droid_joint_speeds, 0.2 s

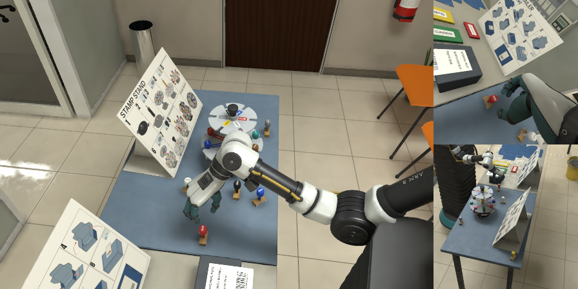R joints 24 -3 89 25 -88 -45, 530 -127 119, 0 0 -100, 63 78 0, 35, tips 15 22 125, 24 71 126, 6 72 125, -10 40 66, -22 39 59. Torso joints 445. Base. Camera 303 319 888, 27 -65 -71, -93 -37 -1

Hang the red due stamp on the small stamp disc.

[0.08, -0.04, -0.37, 0.13, 0.06, -0.44, 0.64, 0.000, 0.000, 0.000, 0.000, 0.000, 0.000, 0.000, 0.000, 0.000, 0.000, 0.000, 0.000, 0.000, 0.000, 0.000, 0.000, 0.000, 0.000, 0.00]
